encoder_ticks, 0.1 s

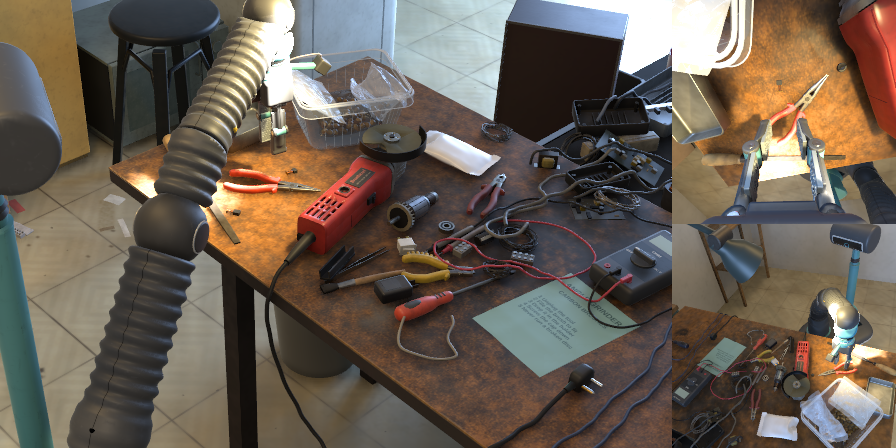R joints -70 36 31 0 111 39, 272 588 87, 2 3 -100, 51 -86 -2, 32. Torso joints 151. Camera 411 -1012 1095, -1 80 -59, 100 4 2
1249,2458,2404,2046,3306,2497,32,151

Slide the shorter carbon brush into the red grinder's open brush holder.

1242,2468,2432,2050,3278,2493,32,151
